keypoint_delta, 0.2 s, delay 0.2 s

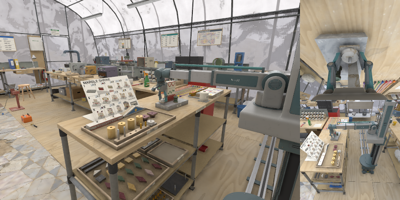R 109 360 1310, 14 98 14, -70 0 72, 49. Base. Camera 1294, 0 27 96, 100 0 0

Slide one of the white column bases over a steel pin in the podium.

R500509500507500493493500507 B500500500
